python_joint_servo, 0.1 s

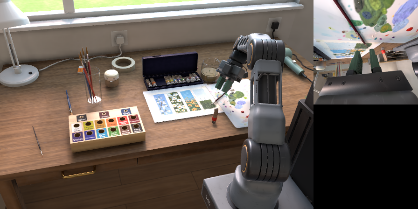R joints 111 45 73 23 92 35, -40 -466 63, 53 30 -79, -49 87 1, 22. Torso joints 331. Base. Camera 525 496 794, -23 -76 -61, -96 27 3
arm.servo_j([1.936, 0.787, 1.281, 0.397, 1.610, 0.608])
arm.gripper.move(0.022)
torso.move(0.331)
base.move(0.000, 0.000, 0.000)

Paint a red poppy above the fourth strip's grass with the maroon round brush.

arm.servo_j([1.928, 0.886, 1.143, 0.367, 1.719, 0.537])
